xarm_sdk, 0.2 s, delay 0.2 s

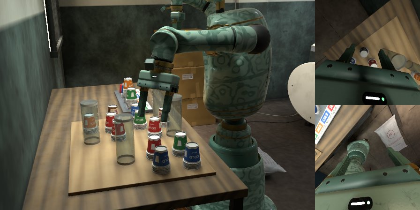R 350 -262 327, 0 0 -100, 0 -100 0, 110. L 213 742 206, 11 33 -94, 94 -34 -1, 69. Base. Camera -26 1564 519, 25 -92 -31, -97 -26 -2
right.set_servo_cartesian([349.9, -262.2, 327.0, 179.9, 0.1, 0.0])
right.set_gripper_position(850)
left.set_servo_cartesian([213.1, 742.4, 205.8, -179.6, -20.1, 69.9])
left.set_gripper_position(532)
base.move(0.0, 0.0, 0.0)

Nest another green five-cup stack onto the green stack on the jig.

right.set_servo_cartesian([349.7, -263.2, 326.8, 180.0, 0.1, 0.0])
left.set_servo_cartesian([212.9, 741.4, 206.7, -179.6, -20.2, 69.9])
base.move(-24.2, -75.3, 0.0)
